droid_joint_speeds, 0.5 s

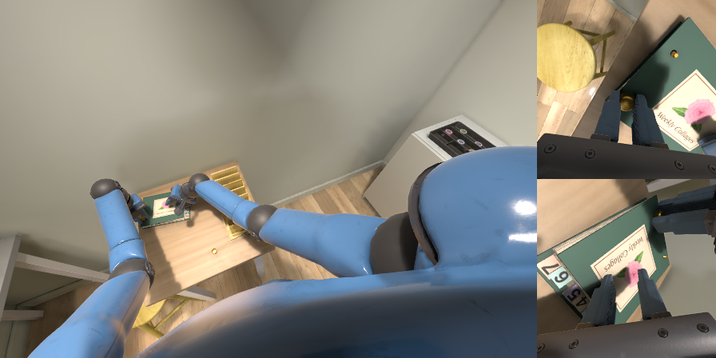R joints -31 37 43 37 -47 33, 606 218 850, 25 67 -70, 24 66 71, 31. L joints 14 29 67 0 -96 -171, 588 346 842, 0 0 -100, 40 -92 0, 20. Torso joints 706. Base. Camera 94 -26 1620, 52 -20 -83, -36 -93 0

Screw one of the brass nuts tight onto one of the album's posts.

[0.00, 0.00, 0.00, 0.00, 0.00, 0.00, 0.66, 0.00, 0.00, 0.00, 0.00, 0.00, 1.30, 0.68, 0.000, 0.000, 0.000, 0.000]
